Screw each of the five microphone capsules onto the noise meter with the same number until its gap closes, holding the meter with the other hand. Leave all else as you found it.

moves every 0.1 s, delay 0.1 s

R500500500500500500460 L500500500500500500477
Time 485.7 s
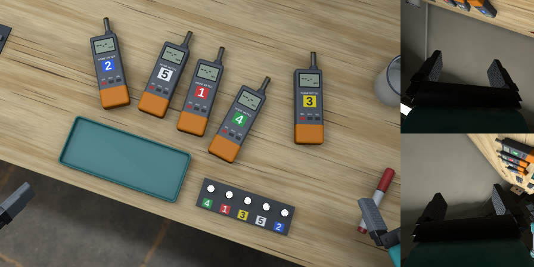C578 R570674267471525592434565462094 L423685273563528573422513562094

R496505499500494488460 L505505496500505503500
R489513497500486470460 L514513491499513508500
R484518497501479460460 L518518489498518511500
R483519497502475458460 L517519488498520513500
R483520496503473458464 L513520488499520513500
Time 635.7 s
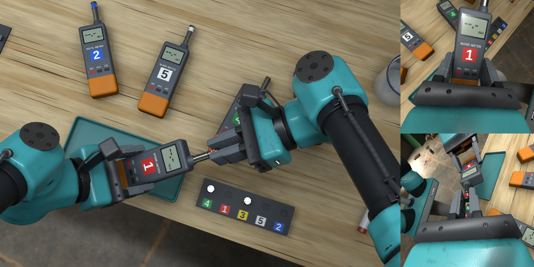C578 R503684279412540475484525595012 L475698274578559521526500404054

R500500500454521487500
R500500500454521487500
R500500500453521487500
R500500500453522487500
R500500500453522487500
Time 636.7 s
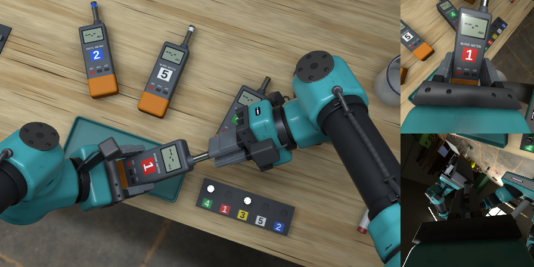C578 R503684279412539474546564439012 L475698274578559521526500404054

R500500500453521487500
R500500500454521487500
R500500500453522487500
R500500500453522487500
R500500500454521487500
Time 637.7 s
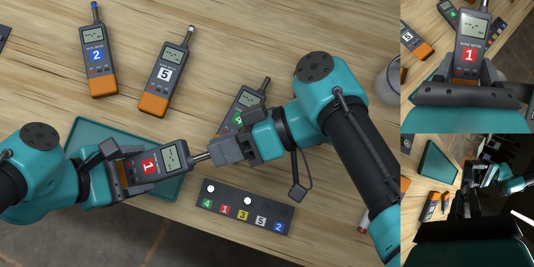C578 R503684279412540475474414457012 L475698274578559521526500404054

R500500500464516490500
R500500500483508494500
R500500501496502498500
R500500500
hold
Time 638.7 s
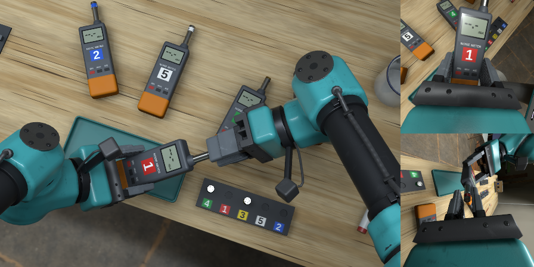C578 R503684279412540474457411511019 L475698274578559521526500404054

R500500500529487508500
R500500500542481512500
R500500500546479513500
R500500500546479513500
R500500500547479513500
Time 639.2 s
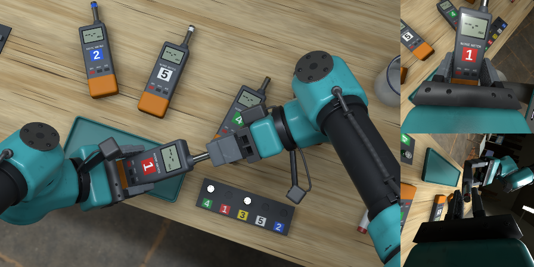C578 R503684279412540475471412461019 L475698274578559521526500404054

R500500500547479513500
R500500500547478513500
R500500500547478513500
R500500500547479513500
R500500500547479513500
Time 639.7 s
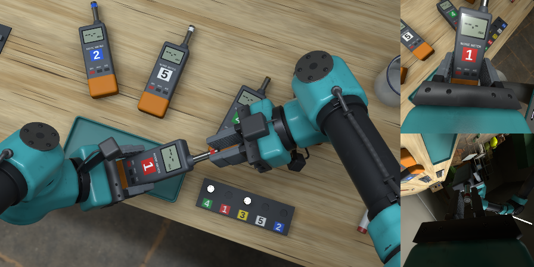C578 R503684279412540475520483404019 L475698274578559521526500404054

R500500500547478513500
R500500500547478513500
R500500500546479513500
R500500500547479513500
R500500500547479513500
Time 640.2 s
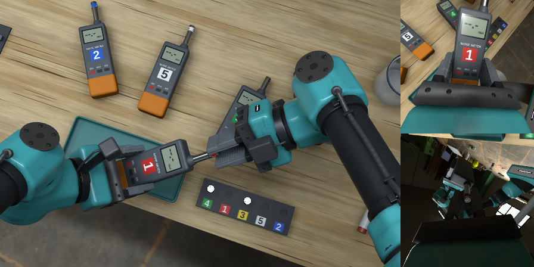C578 R503684279412540475547567442019 L475698274578559521526500404054

R500500500546479513500
R500500500546478512500
R500500500546479512500
R500500500546479513500
R501500500548478513500
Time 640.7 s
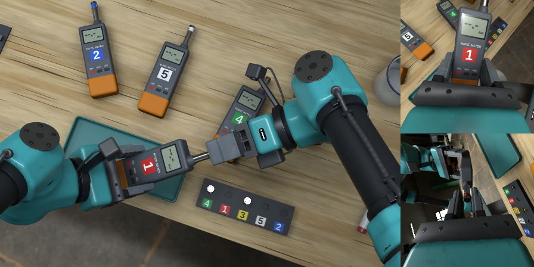C578 R503684279412540474534591524019 L475698274578559521526500404054

R500500500546479513500
R500500500547478513500
R500500500547478513500
R500500500547479513500
R500500500546479513500
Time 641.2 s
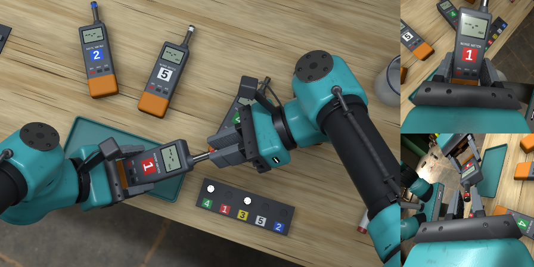C578 R503684279412540474486530594019 L475698274578559521526500404054

R500500500546479513500
R500500500547479513500
R500500500547479513500
R500500500542481511500
R500500500525488507500
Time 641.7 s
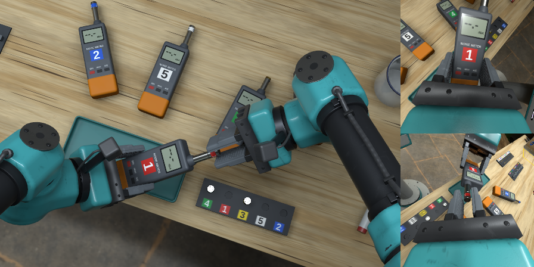C578 R503684279412540475455443569019 L475698274578559521526500404054

R500500500508496502500
R500500500
R500500500500500500489
R500500500
hold
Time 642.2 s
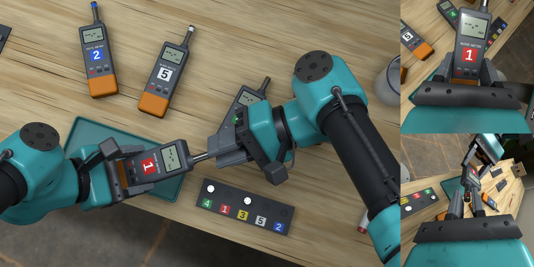C578 R503684279412540474452427549017 L475698274578559521526500404054

hold
R500500500495502499500
R500500500479510494496
R500500500462518489500
R500500500454521487500
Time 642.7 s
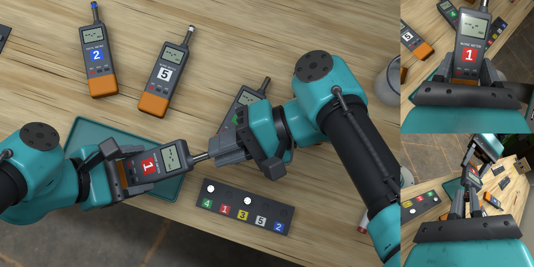C578 R503684279412540474453436561012 L475698274578559521526500404054

R500500500454521487500
R500500500453522487500
R500500500454521487500
R500500500453521487500
R500500500453522487500
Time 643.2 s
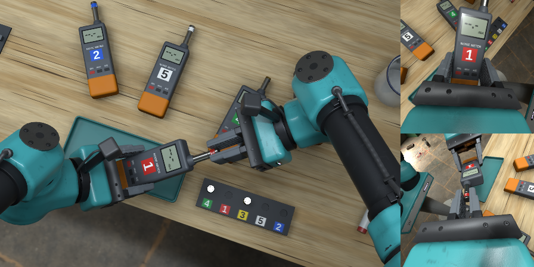C578 R503684279412540474481520596012 L475698274578559521526500404054

R500500500453522487500
R500500500454521487500
R500500500453521487500
R500500500454521487500
R500500500453522487500
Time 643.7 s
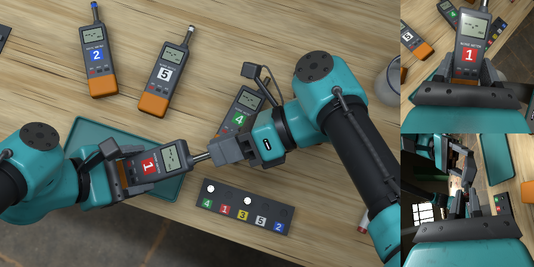C578 R503684279412540474526586544012 L475698274578559521526500404054

R500500500454521487500
R500500500454521487500
R500500501454521486500
R500500500454521487500
R500500500453522487500
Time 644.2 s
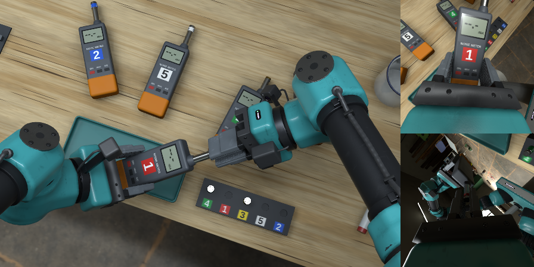C578 R503684279412540474547574452012 L475698274578559521527500404054

R500500500453522487500
R500500500453521487500
R500500500453521487500
R500500500453522486500
R500500500453522486500
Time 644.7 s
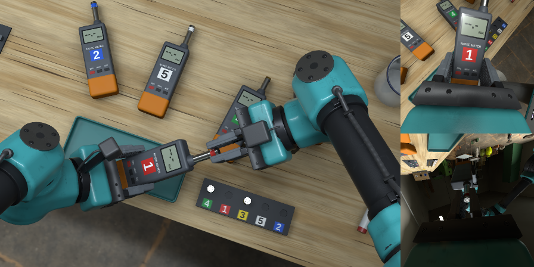C578 R503684279412539474525494403012 L475698274578559521526500404054

R500500500454521487500
R500500500453521487500
R500500500453522487500
R500500500454521487500
R500500500453522486500
